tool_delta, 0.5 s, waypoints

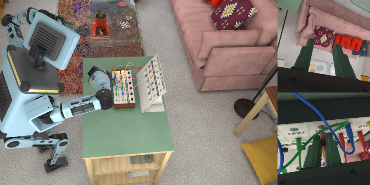R -55 1517 1198, 62 74 26, -38 -1 93, 10. L -388 1283 1511, 74 58 33, -41 0 91, 34. Base. Camera 2350, 7 81 59, 100 -8 0

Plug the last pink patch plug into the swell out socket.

R506500507500500500491 L500500500 B500500500
